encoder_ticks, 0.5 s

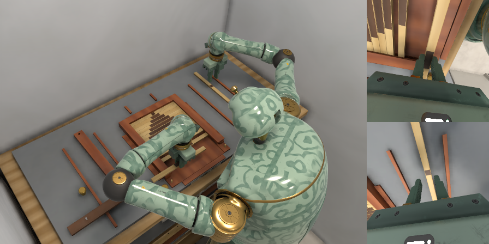R joints 109 76 -88 97 131 -118 81, 495 -459 86, 0 0 -100, -35 -94 0, 30. L joints 113 22 -90 125 131 -107 27, 373 44 86, 1 0 -100, -94 35 -1, 17. Torso joints 201. Base. Camera 41 663 1137, 31 -58 -76, -85 -52 5
3283,2907,1046,3150,3540,711,2974,30,3337,2294,1019,3473,3542,834,2355,17,201,0,0,2048

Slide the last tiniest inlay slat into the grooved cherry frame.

3203,2909,1041,3154,3445,830,2909,30,3327,2117,989,3441,3491,899,2468,12,201,0,0,2048
